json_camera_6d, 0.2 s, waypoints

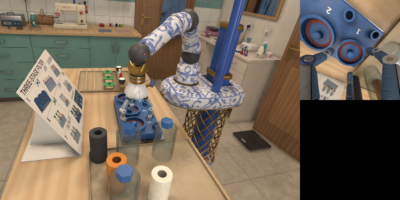R -62 60 818, -9 87 49, 30 49 -82, 88, tips 0 -52 147, 46 26 147, -45 26 147. Base. Camera 552, 9 -87 -49
{"arm": {"position": [-0.062, 0.060, 0.818], "rotation": [0.951, -0.066, 0.303, 0.296, 0.491, -0.819], "gripper": 0.088, "thumb": [0.000, -0.052, 0.147], "index": [0.046, 0.026, 0.147], "middle": [-0.045, 0.026, 0.147]}, "base": [0.000, 0.000, 0.000]}

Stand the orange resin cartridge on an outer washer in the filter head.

{"arm": {"position": [-0.060, 0.033, 0.803], "rotation": [0.951, -0.067, 0.302, 0.295, 0.492, -0.819], "gripper": 0.089, "thumb": [0.000, -0.052, 0.147], "index": [0.045, 0.026, 0.147], "middle": [-0.045, 0.025, 0.147]}, "base": [0.000, 0.000, 0.000]}
